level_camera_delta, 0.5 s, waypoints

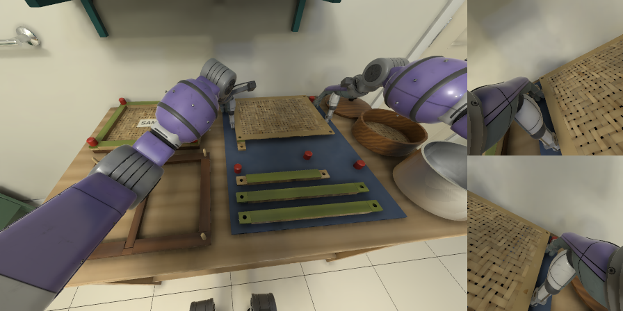R 344 360 526, -14 99 0, -3 0 100, 92, tips 15 -7 124, 23 100 125, 6 101 125, -10 41 66. L -10 360 496, 14 99 2, 14 0 -99, 92, tips 14 7 124, 20 -100 126, 4 -101 125, -12 -101 122. Base. Head -5 50. Camera 384, 0 76 64, 100 0 0

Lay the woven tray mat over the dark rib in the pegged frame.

R498463500500500500501t501499500i501499500m500500500r500500500 L504463500500500500499t502500501i501501500m500499500r500500500 E500500
